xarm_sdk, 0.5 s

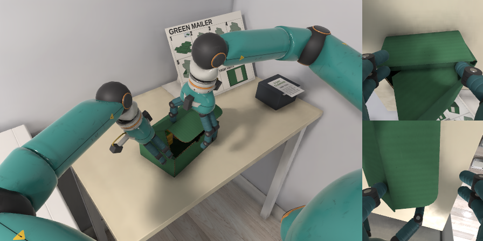R 498 -41 155, 16 4 -99, -96 -21 -17, 96, tips 0 -57 145, 12 56 147, -12 56 147. L 559 36 89, 8 -41 -91, 100 7 5, 88, tips 0 53 146, 12 -51 147, -12 -52 146. Base. Camera 108 308 617, 60 -49 -64, -62 -78 2
right.set_servo_cartesian([497.5, -41.4, 155.0, -170.4, 0.1, -77.9])
right.set_gripper_position(645)
right.move_thumb(0.0, -57.1, 144.9)
right.move_index(11.5, 55.5, 146.7)
right.move_middle(-11.5, 55.9, 146.7)
left.set_servo_cartesian([559.3, 36.0, 88.6, 176.7, 24.5, 92.8])
left.set_gripper_position(590)
left.move_thumb(0.0, 52.9, 145.7)
left.move_index(11.5, -51.4, 146.8)
left.move_middle(-11.5, -52.0, 146.4)
base.move(0.0, 0.0, 0.0)

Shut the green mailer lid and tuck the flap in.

right.set_servo_cartesian([506.8, -39.9, 155.1, -177.2, 0.2, -77.9])
right.move_thumb(0.0, -57.2, 145.7)
right.move_index(11.5, 55.9, 146.7)
right.move_middle(-11.5, 56.2, 146.7)
left.set_servo_cartesian([557.9, 34.5, 78.5, 177.2, 23.8, 92.8])
left.set_gripper_position(615)
left.move_thumb(0.0, 53.9, 145.7)
left.move_index(11.5, -51.8, 146.8)
left.move_middle(-11.5, -57.1, 146.7)
